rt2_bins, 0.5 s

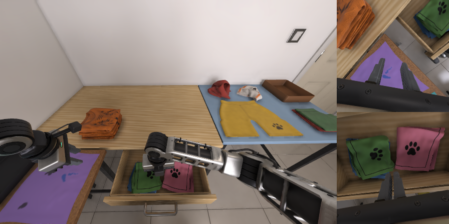R 310 36 819, 0 0 -100, 11 -99 0, 6. L 322 338 928, 27 0 -96, -82 -52 -23, 36. Base. Head 0 42. Camera 124 0 1328, 74 0 -67, 0 -100 0

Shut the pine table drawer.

0 102 123 136 127 127 190 227 128 128 128 128 128 128 171 128 128 128 128 128
